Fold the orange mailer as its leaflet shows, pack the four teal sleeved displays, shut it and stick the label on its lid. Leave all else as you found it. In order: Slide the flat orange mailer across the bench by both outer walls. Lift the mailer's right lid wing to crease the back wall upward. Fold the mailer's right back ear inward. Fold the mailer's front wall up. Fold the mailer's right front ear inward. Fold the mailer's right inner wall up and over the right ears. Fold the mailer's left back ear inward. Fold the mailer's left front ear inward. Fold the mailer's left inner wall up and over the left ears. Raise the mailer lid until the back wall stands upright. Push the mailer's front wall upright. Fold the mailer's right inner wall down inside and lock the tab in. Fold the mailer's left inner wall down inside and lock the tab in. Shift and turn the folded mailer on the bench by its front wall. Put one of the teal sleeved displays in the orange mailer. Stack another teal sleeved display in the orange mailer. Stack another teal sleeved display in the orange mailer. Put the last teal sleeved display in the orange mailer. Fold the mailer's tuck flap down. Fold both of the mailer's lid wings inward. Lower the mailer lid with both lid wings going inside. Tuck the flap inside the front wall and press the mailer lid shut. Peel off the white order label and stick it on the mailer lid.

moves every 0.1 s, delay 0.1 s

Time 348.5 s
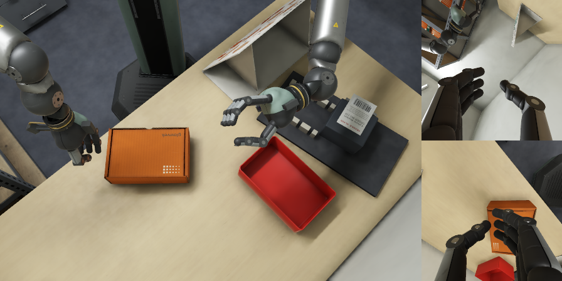C570 R421708320507598482501518598003t500490643i523510646m500511646r477510646e365604377 L512670320415490449541547422029t500524645i523478646m500478647r477478647e577644433

R499499501
R496499500500501500500 B499501502
R492499499r500501500 B497503503
R490499499500501500500t500499500 B496504504
R489499499 B495505505
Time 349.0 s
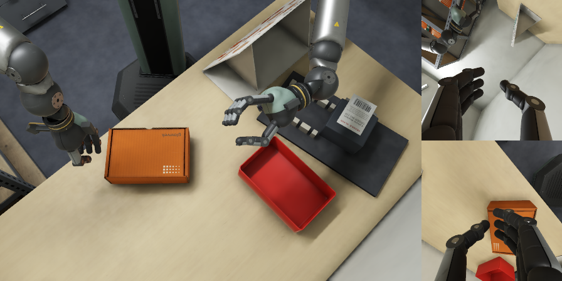C570 R420709319507598482501518598007t500487645i523511647m500512647r477511647e365604377 L514670320415490448541547422029t500524645i523478646m500478647r477478647e578645435

R487499497500501500500 B495506506
R484499496500502500500 B494507507
R482500495 B493508508
R480500495500502500500 B492509509
R478499495 B491509510
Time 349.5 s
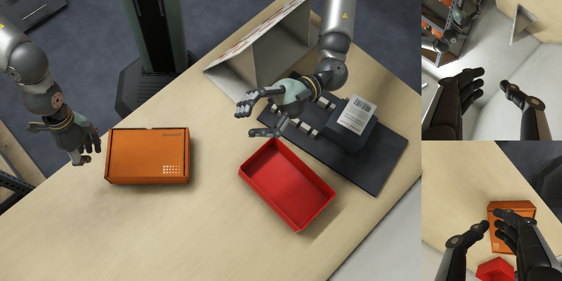C570 R421709320507598482501518598008t500487645i523511647m500512647r477512647e367604379 L522670326416490446544547423029t500524645i523478646m500478647r477478647e584645442

R477498494500502500500 B491510511
R476498493499503500500 B490511511
R475499492499503500500e491499502 B490511512
R474500493500502500500 B489511512
R473499492500502500500 B489512513
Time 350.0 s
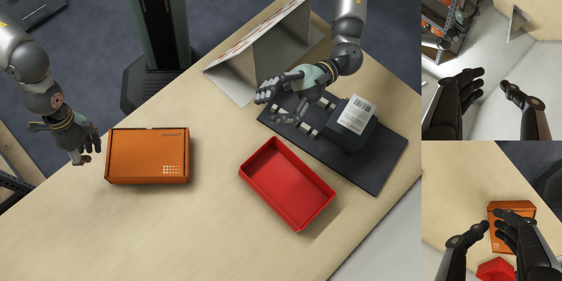C570 R421708320507598482501518598008t500487645i523511647m500512647r477512647e371604383 L536670336419490442547547426029t500524645i523478646m500478647r477478647e591645454

R472500492500503500500 B489512513
R473499493500503500500 B489512513
R473499493500503500500 B489512513
R473499492 B489512513
R474499492500502500500 B489512512
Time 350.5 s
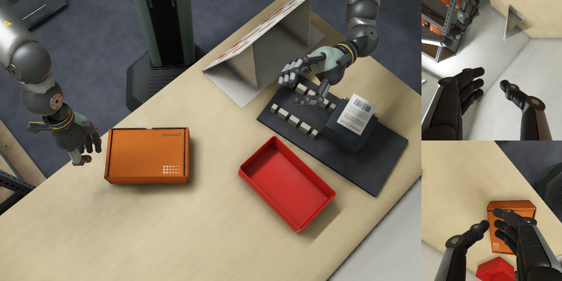C570 R421708320507598482501518598008t500487645i523511647m500512647r477512647e375605387 L550670346422490438551547428029t500524645i523478646m500478647r477478647e599645467

R474500493500503500500 B489511512
R475500494500503500500 B490511512
R476499494500502500500 B491510511
R477499494500502500500 B491510510
R479499494 B491509510
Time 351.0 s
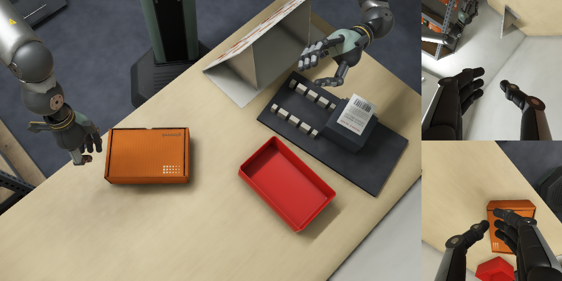C570 R421708320507598482501518598008t500487645i523511647m500512647r477512647e379605391 L560670356424490435554547430029t500524645i523478646m500478647r477478647e605645479

R481499495500502500500e498499501 B492508509
R483499496 B493507508
R486499496499501500500 B494507507
R487500496499501500500 B495506506
R489500497500501500500 B496505504
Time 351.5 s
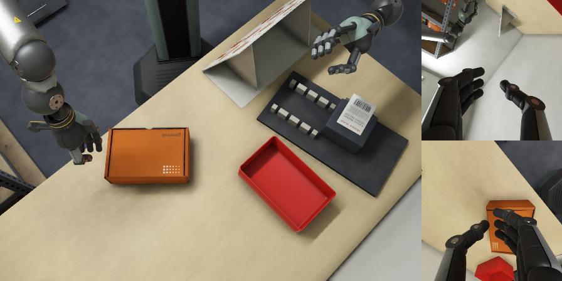C570 R422708320507598482500518598008t500487645i523511647m500512647r477512647e383605393 L568670363427490433556547432029t500524645i523478646m500478647r477478647e609645488

R492499498500501500500 B497503503
R494499499 B498502502
R496499500
hold
hold
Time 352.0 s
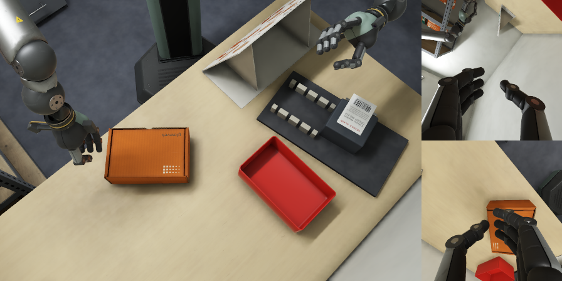C570 R421708320507598482501518598008t500487645i523511647m500512647r477512647e384605394 L571670366427490432556547432029t500524645i523478646m500478647r477478647e610645490

hold
hold
L509507507505498504500
L520517514510495509500
L530526519514492513500
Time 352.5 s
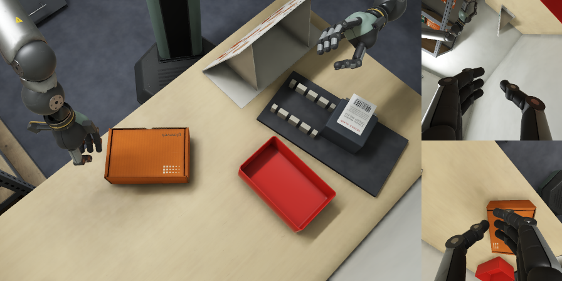C570 R421709320507598482501518598008t500487645i523511647m500512647r477512647e384605394 L574673367429491430556553436029t500524645i523478646m500478647r477478647e610644492

L536531522516491516500
L539533524517491518500
L539534524518490518500
L539533523519490518500
L539532523518490517500
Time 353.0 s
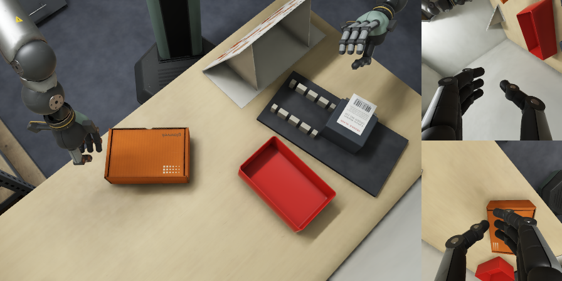C570 R421708320507598482501518598008t500487645i523511647m500512647r477512647e384605394 L595691378444497417543585468029t500524645i523478646m500478647r477478647e610644497

L539532523518490517500
L539533523519490518500
L536533520519490518500
L531532514517491516500
L518531502511494510500
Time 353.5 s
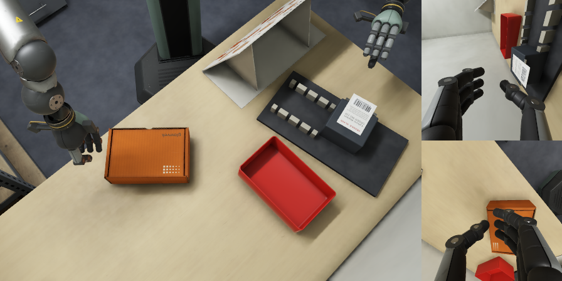C570 R421708320507598482501518598008t500487645i523511647m500512647r477512647e384605394 L618712389459514410512599510029t500524645i523478646m500478647r477478647e609647499

L506530490506497505500
L496527481
L491522477
L490516481
L492512487
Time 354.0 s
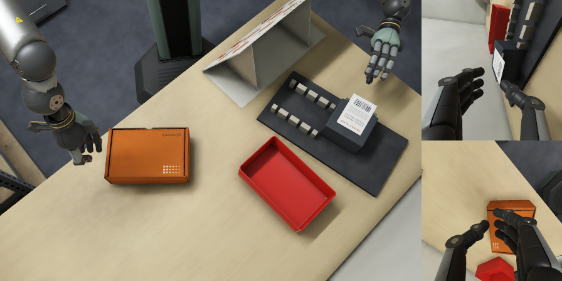C570 R421709320507598482501518598008t500487645i523511647m500512647r477512647e384605394 L618726380461517410507599516029t500524645i523478646m500478647r477478647e605661493

L496506494
hold
hold
hold
hold
L499502498t500499500i500501500m500501500r500501500
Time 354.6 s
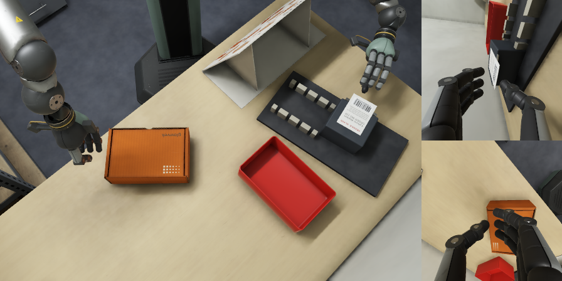C570 R421708320507598482501518598008t500487645i523511647m500512647r477512647e384605394 L617728378461517410507598516029t500524645i523478646m500478647r477478647e604663492

L498506494t500497499m500502500
L497506490t500499500
L495504489i500499500m500501500
L495502490t500497500i500501500m500502500r500502500
L494501491t500499500r500501500
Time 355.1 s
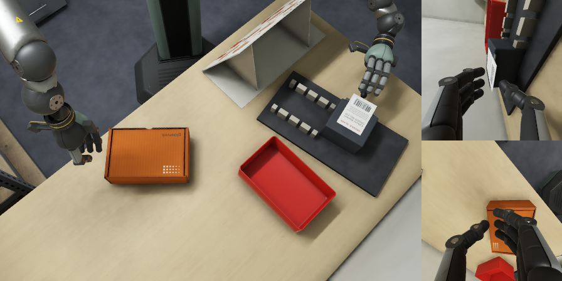C570 R421709320507598482501518598008t500487645i523511647m500512647r477512647e384605394 L615731373461517410507598516025t500523645i523479646m500479647r477479646e602667487

L496500495t500496500i500504500m500505500r500504500
L498499498t500496500i500504500m500505500r500505500
Lt500496500i500504500m500505500
L498499500t500495500i500504500m500505500r500505500
L498499499t500496500i500504500m500505500r500505500
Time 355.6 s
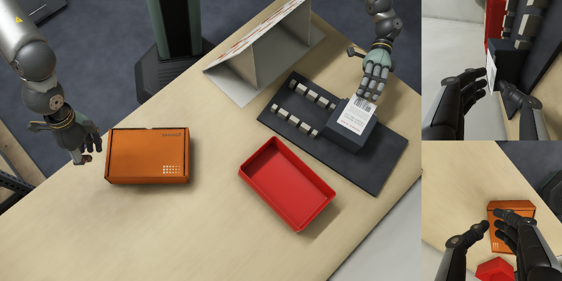C570 R421708320507598482501518598008t500487645i523511647m500512647r477512647e384605394 L615732371461517410507598516016t500518645i523483646m500485647r477484646e602667486

L498499499t500496500i500504500m500505500r500505500
L498499499t500496500i500504500m500505500r500505500
L498499499t500496500i500504500m500505500r500505500
Lt500496500i500504500m500505500r500505500
Lt500496500i500504500m500505500r500505500
